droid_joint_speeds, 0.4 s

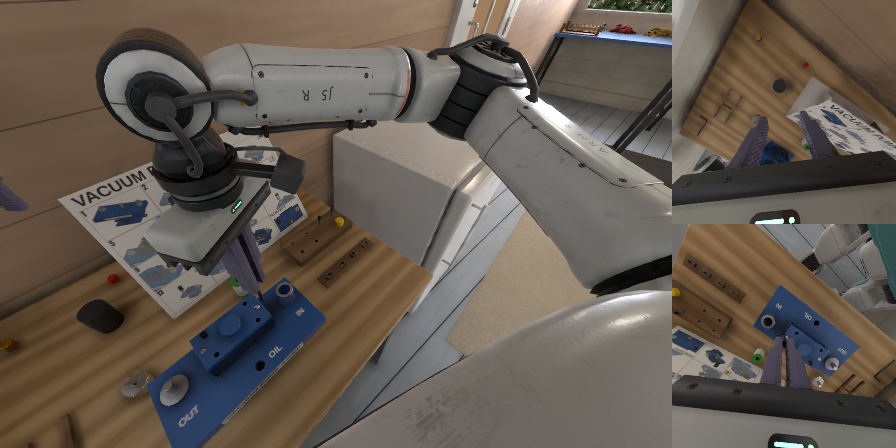R joints 99 15 -83 104 -79 97 -138, 368 -4 996, 0 0 -100, -75 66 -1, 7. L joints 116 38 -99 70 -73 103 -83, 540 282 1087, 0 0 -100, 91 -41 0, 54. Torso joints 341. Base. Camera 143 -34 1311, 63 -29 -72, -42 -91 0

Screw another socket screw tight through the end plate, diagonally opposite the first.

[0.00, -0.10, -0.04, 0.10, -0.02, -0.07, -0.23, 1.00, 0.00, 0.00, 0.00, 0.00, 0.00, 0.00, 0.00, 0.57, -0.002, 0.000, 0.000, 0.000]
